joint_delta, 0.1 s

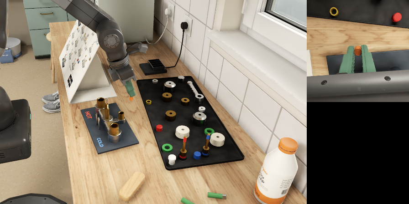R joints 2 30 102 4 31 -10, 528 -70 116, 30 3 -95, 9 -100 0, 12. Torso joints 542. Base. Camera 299 -918 670, 29 78 -56, 95 -32 4

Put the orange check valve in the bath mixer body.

R534476543518485452488 B500500500
